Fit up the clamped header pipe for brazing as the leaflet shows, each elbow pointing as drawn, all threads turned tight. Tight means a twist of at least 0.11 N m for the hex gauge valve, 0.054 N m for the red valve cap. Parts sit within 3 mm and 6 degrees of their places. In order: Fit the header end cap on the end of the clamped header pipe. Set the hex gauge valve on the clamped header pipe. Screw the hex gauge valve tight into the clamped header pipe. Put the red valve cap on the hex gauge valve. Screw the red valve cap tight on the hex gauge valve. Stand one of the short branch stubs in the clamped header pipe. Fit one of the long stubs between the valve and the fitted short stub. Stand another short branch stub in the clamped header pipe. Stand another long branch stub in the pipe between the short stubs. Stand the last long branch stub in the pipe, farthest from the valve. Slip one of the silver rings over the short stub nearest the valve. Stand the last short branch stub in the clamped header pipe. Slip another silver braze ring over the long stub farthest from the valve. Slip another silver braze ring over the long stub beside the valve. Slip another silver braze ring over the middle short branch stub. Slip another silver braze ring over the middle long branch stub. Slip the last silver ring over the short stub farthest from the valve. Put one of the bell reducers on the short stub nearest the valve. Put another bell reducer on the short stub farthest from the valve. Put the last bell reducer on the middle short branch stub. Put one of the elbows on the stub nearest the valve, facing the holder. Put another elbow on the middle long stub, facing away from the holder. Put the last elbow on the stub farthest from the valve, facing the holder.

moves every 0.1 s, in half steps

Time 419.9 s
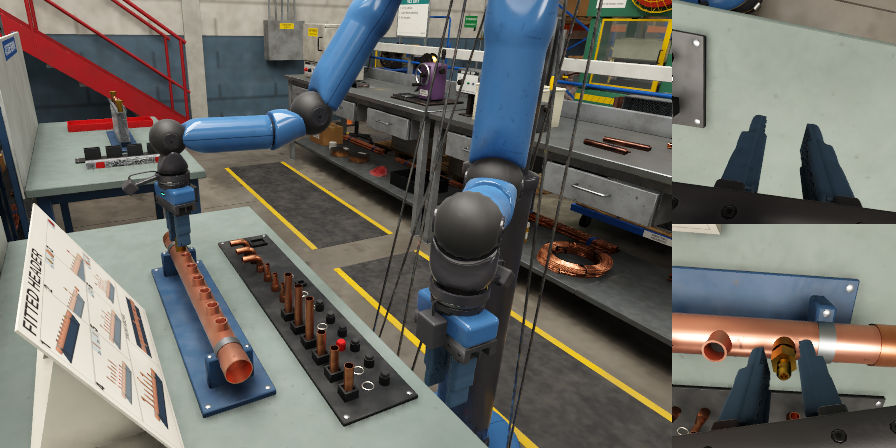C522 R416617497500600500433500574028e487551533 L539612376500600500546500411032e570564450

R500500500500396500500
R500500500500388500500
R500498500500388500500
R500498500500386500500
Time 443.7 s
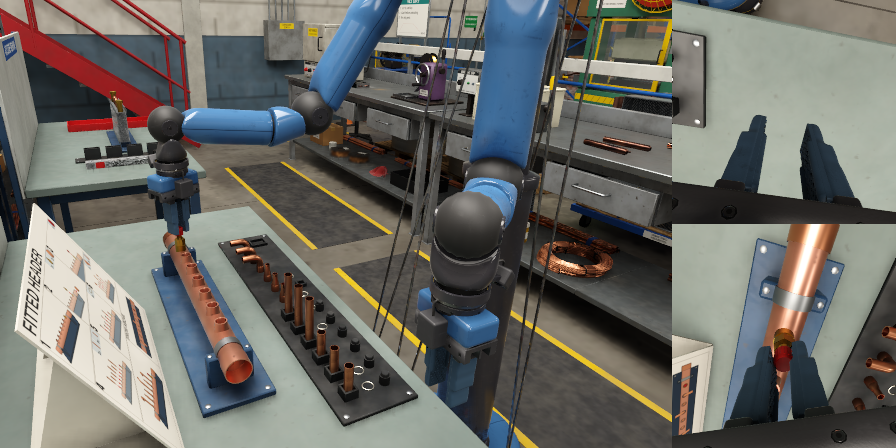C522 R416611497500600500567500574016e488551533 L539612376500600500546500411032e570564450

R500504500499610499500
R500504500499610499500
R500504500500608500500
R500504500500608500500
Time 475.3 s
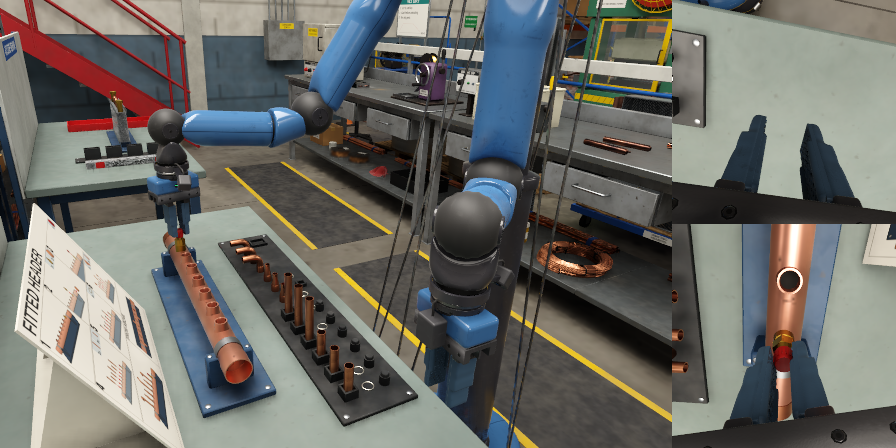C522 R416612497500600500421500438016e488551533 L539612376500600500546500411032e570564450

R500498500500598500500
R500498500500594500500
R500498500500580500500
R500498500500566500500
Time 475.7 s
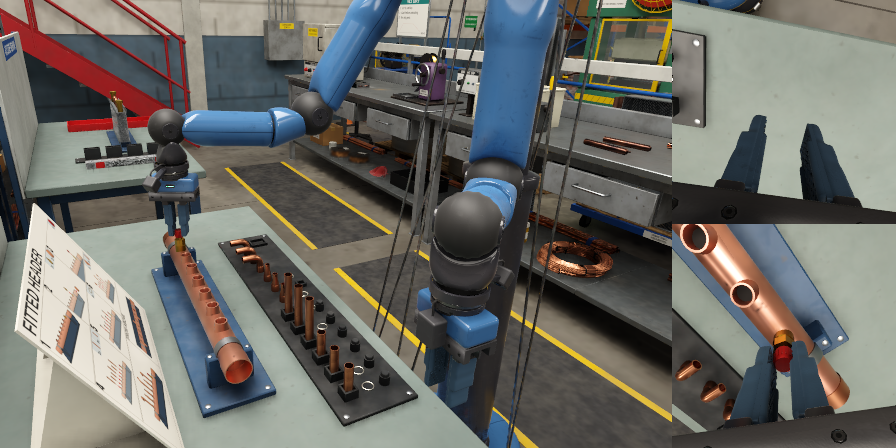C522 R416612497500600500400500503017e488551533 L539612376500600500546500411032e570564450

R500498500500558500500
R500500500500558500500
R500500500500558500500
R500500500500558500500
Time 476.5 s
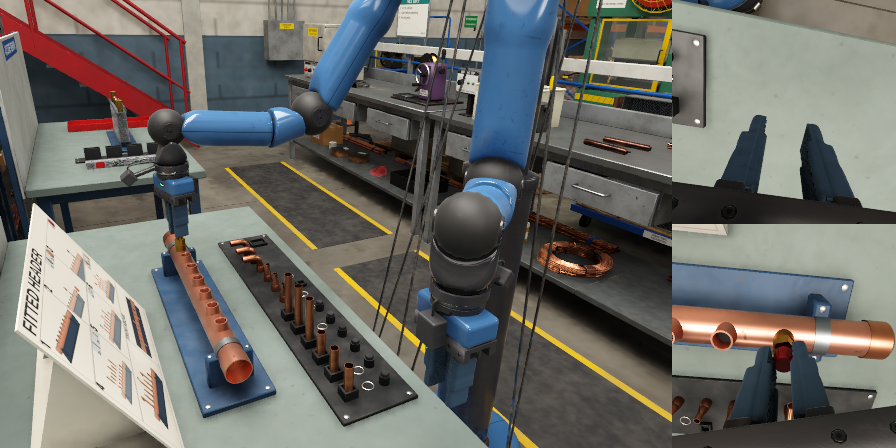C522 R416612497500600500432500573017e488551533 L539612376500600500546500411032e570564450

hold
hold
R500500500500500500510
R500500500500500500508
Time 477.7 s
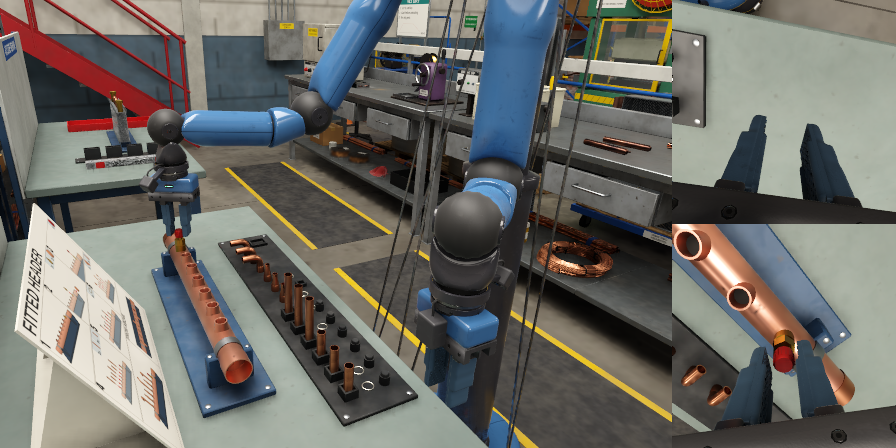C522 R416612497500600500400500492024e488551533 L539612376500600500546500411032e570564450

R500498500500384500500
R500498500500384500500
R501500501500394500500
R501500501500434500500
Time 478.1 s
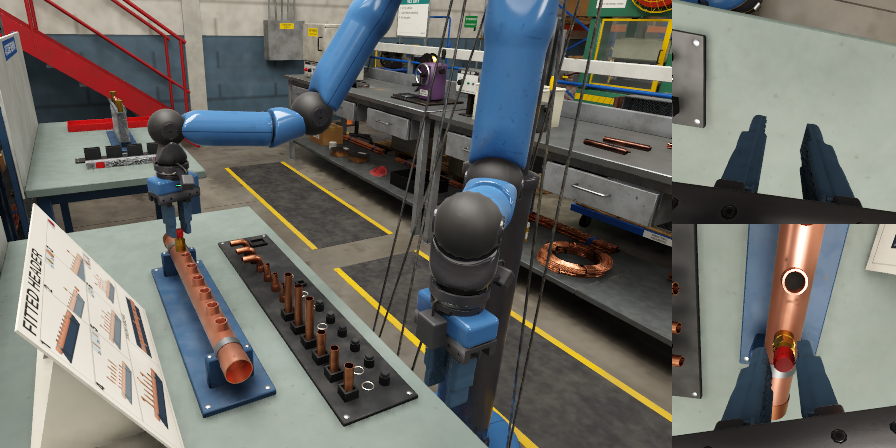C522 R416612497500600500437500423024e488551533 L539612376500600500546500411032e570564450

R500500500
hold
hold
R500498500500500500475
hold
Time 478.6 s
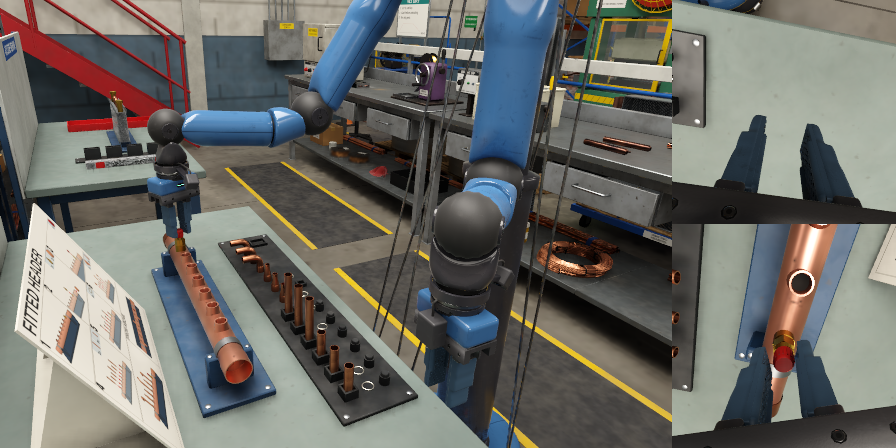C522 R416612497500600500440500420024e488551533 L539612376500600500546500411032e570564450

hold
hold
R500500500500508500500
R500500500500548500500
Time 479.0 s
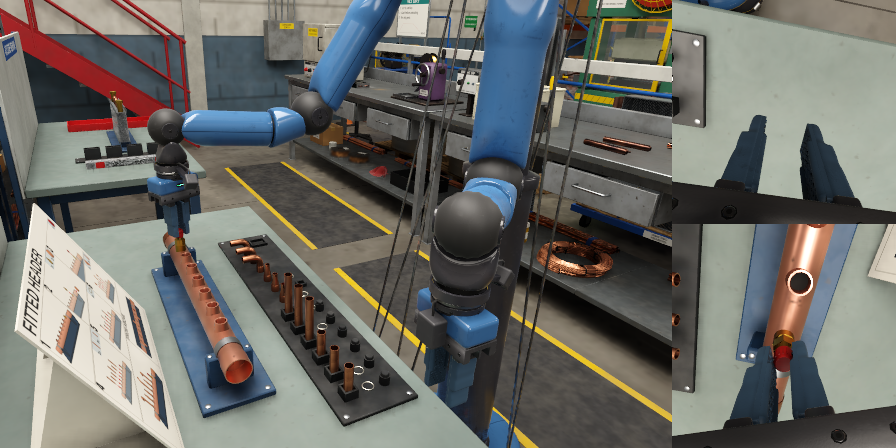C522 R416612497500600500434500425017e488551533 L539612376500600500546500411032e570564450

R500500500500592500500
R500500500500612500500
R500500500500610500500
R500500500500592500500
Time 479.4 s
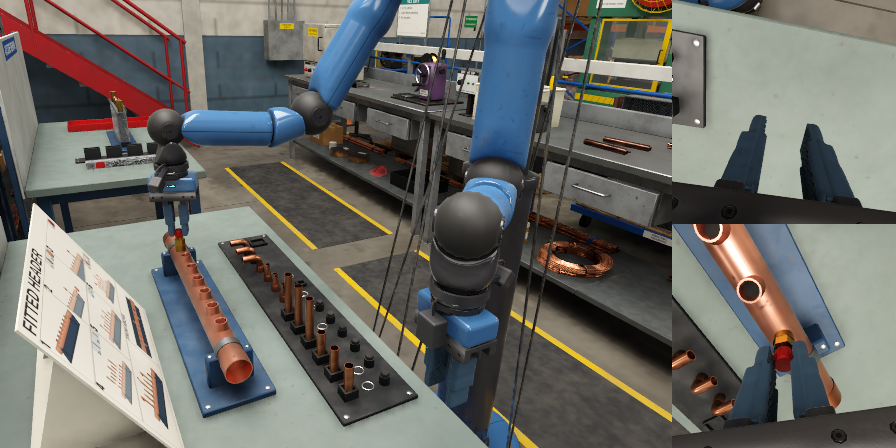C522 R416612497500600500400500493017e488551533 L539612376500600500546500411032e570564450

R500500500500572500500
R500500500499560501500
R500500500500558500500
R500500500500558500500
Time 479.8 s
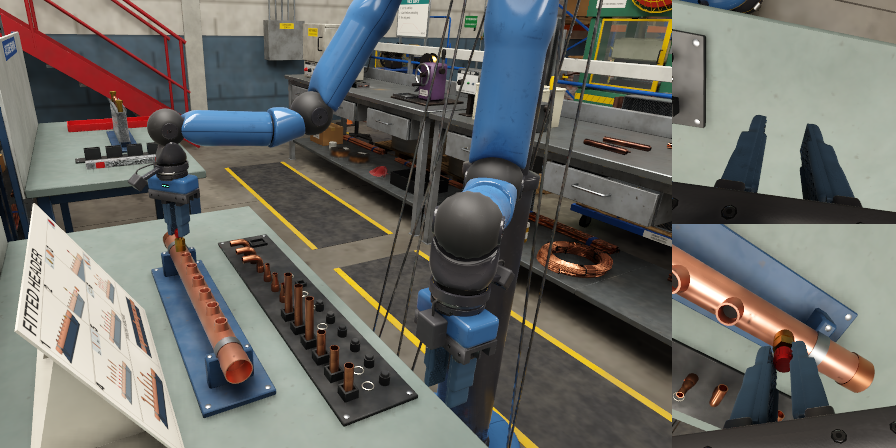C522 R416612497500600500408500539016e488551533 L539612376500600500546500411032e570564450

R500500500500558500500
R500500500500558500500
R501500501500554500500
R501500501500534500500
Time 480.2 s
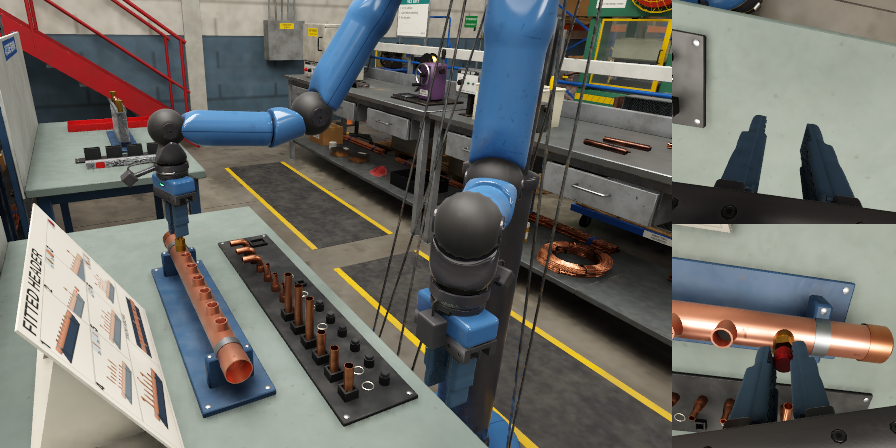C522 R416612497500600500428500569017e488551533 L539612376500600500546500411032e570564450

hold
hold
R500500500500502500515
hold
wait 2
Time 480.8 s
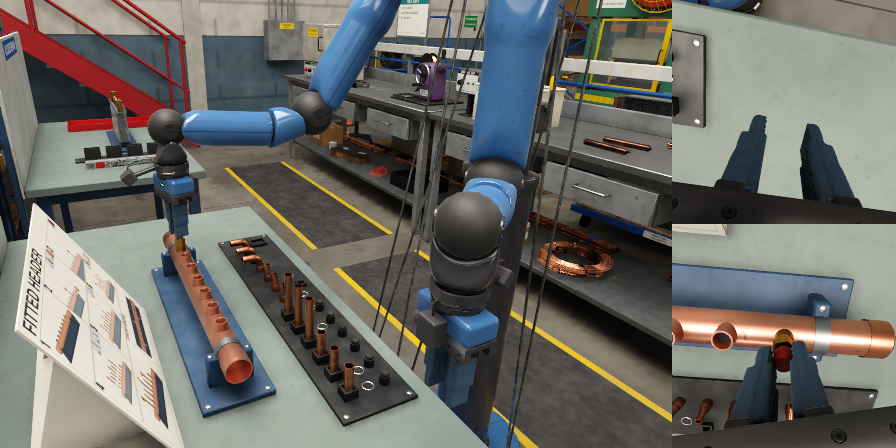C522 R416612497500600500432500573017e488551533 L539612376500600500546500411032e570564450

hold
hold
R500496500
R504484498500498500500
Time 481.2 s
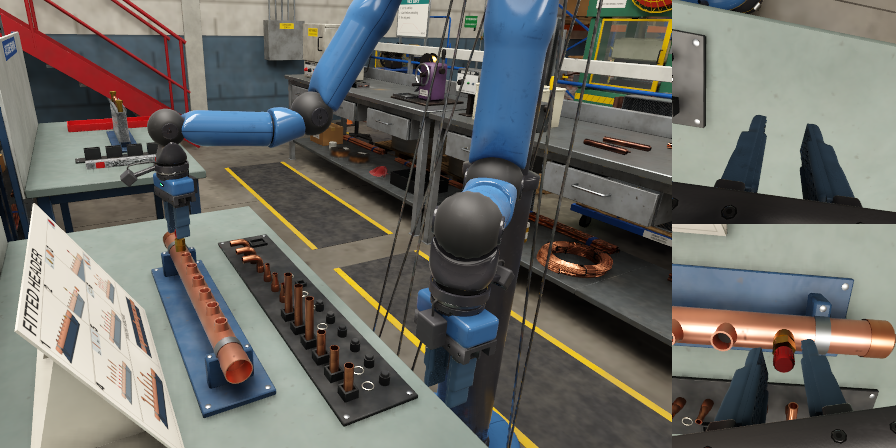C522 R416612497500600500432500573032e488551533 L539612376500600500546500411032e570564450

R509470492500492500500
R530464476500470500500
R551466457500446500500
R570478442500428500500
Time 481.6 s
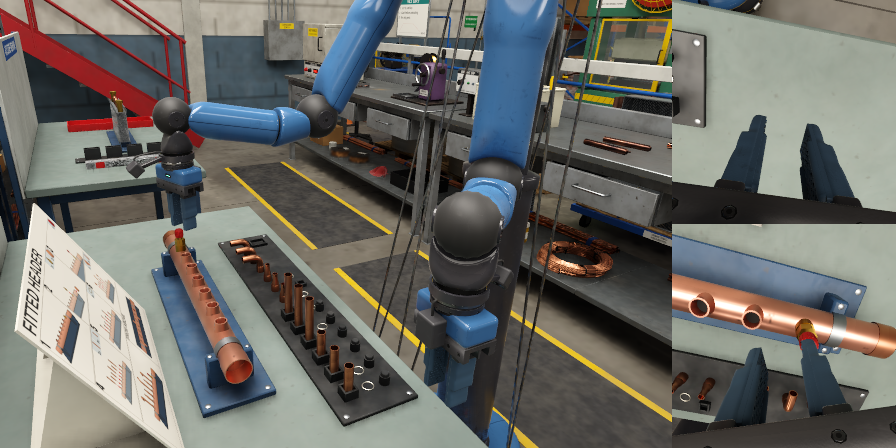C522 R423605491500600500417500556032e492553532 L539612376500600500546500411032e570564450

R581490433500420500500
R585502431500416500500
R582506431500416500500
R582508431501416499500
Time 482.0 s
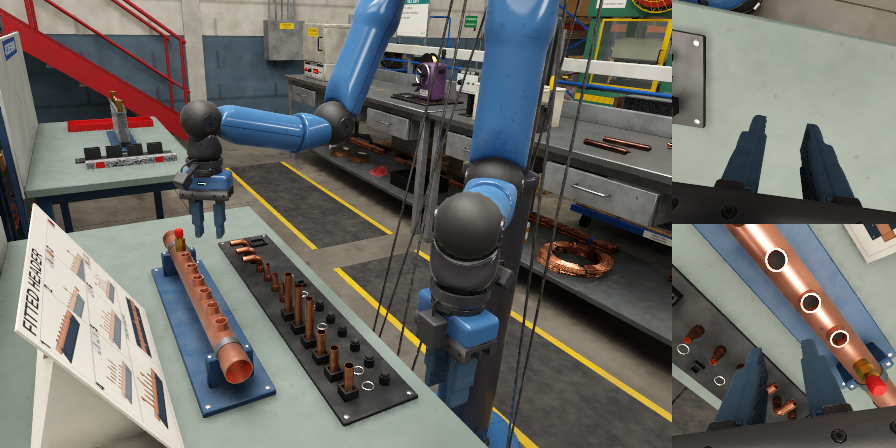C522 R439604478499600500400499503032e501555528 L539612376500600500546500411032e570564450

R582508431501416499500
R582508431499414499500
R582508431499414499500
R582508431499416499500
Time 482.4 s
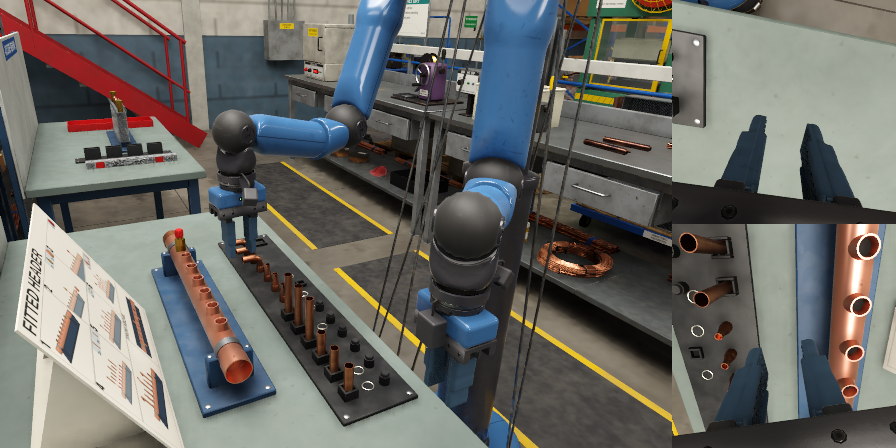C522 R457606463500600500419500441032e508556524 L539612376500600500546500411032e569564450

R582508431499416499500
R582508431500416500500
R582508431500416500500
R581512433499416499500
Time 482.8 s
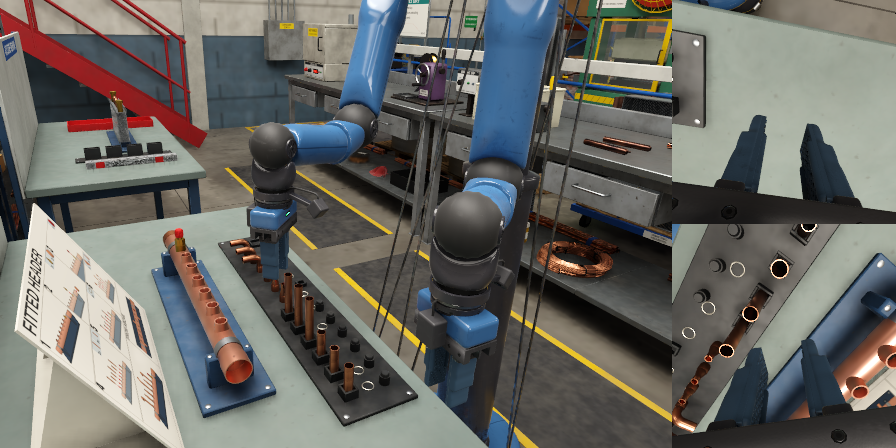C522 R478608445499600500480500402032e513554517 L539612376500600500546500411032e570564450

R580516434499418499500
R576526436499422499500
R566538444500432500500
R543556463500456500500
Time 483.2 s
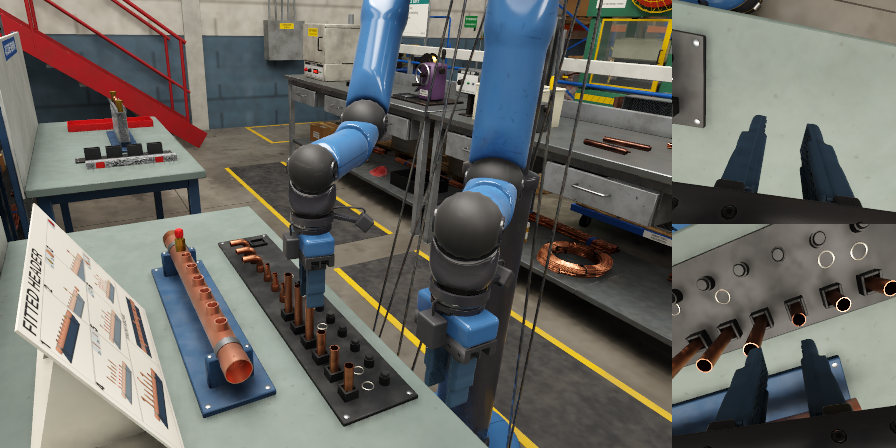C522 R495615431499600500538501407032e517550508 L539612376500600500546500411032e570564450

R520570483499478499500
R507576495
R500572500
R499554501
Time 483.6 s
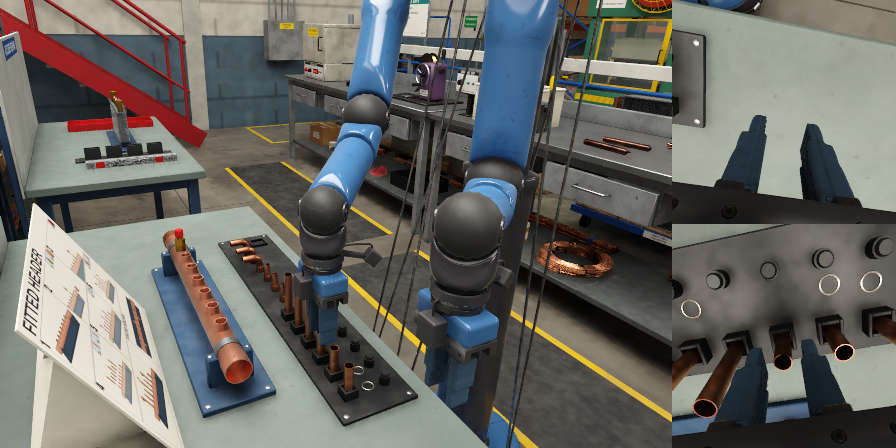C522 R498631429500600500547500412032e517547502 L539612376500600500546500411032e570564450

R497532500
R500514500
R500504500
hold
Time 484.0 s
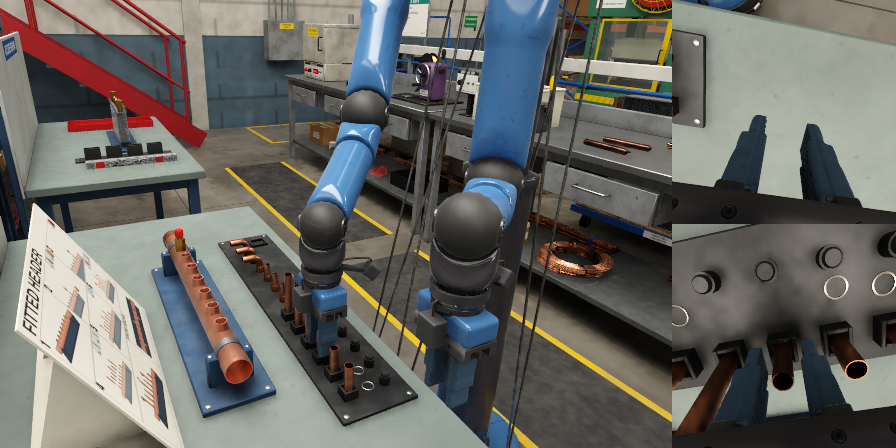C522 R497635429500600500547500411032e516545500 L539612376500600500546500411032e570564450

hold
R499498501500500500468
hold
hold
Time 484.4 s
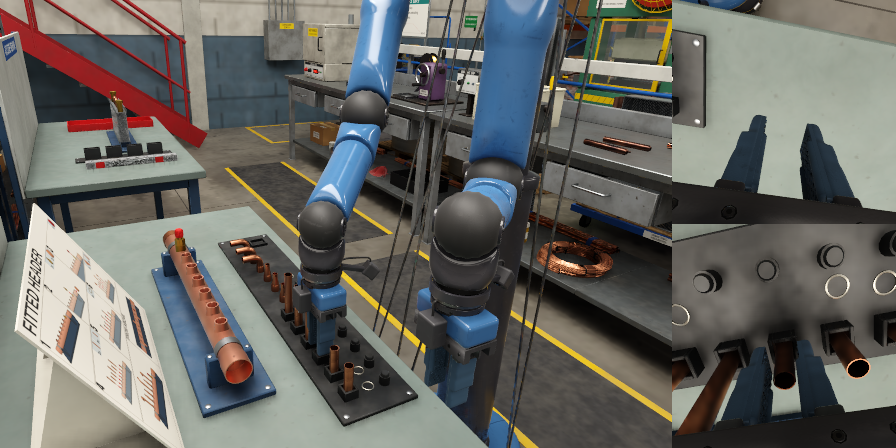C522 R497635429500600500546500411018e516545501 L539612376500600500546500411032e570564450

hold
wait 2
R500498500
R500484500
R501466501
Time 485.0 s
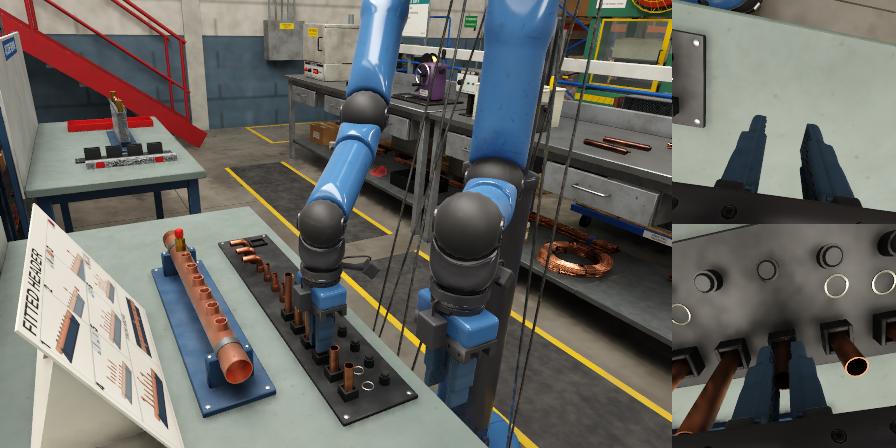C522 R497634429500600500546500411015e516546501 L539612376500600500546500411032e570564450

R501440501
R499418501
R488408508
R474414517
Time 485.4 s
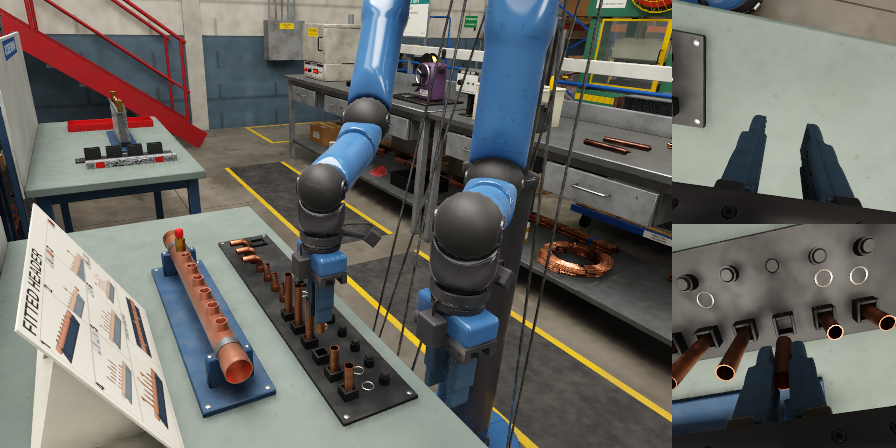C522 R496617430500600499546499411015e517550507 L539612376500600500546500411032e570564450

R453426528
R434442541
R422462548
R417480552
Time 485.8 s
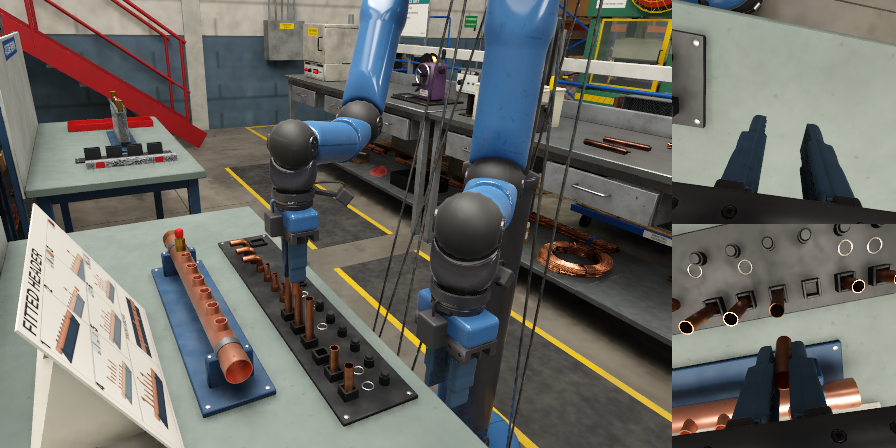C522 R483604438500600499546499411015e513552512 L539612376500600500546500411032e570564450

R414492555
R414500555
R414508555
R412512553
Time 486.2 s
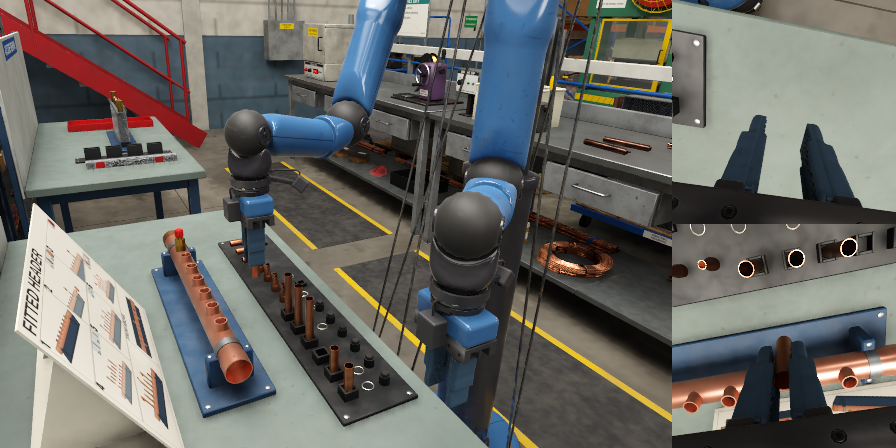C522 R466604449500600500546499411015e507553517 L539612376500600500546500411032e569564450

R414514552
R415514553
R415512553
R417512552
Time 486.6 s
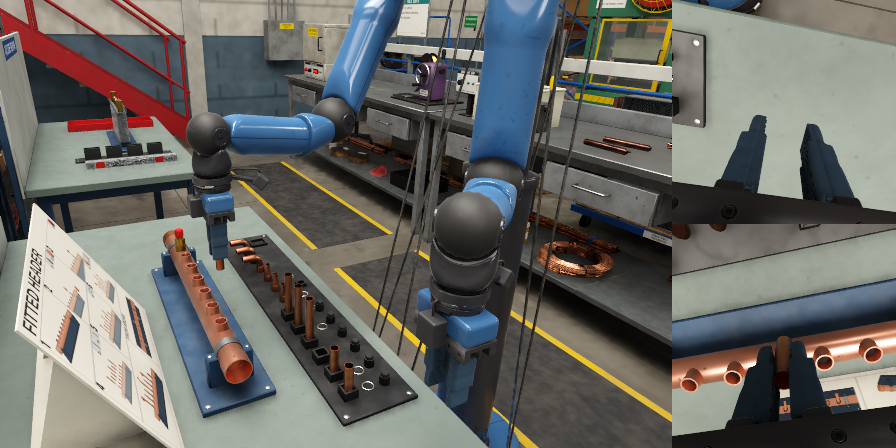C522 R444607462501600500546499411015e499552521 L539612376500600500546500411032e570564450

R428510545
R440508538
R459506525
R475504516
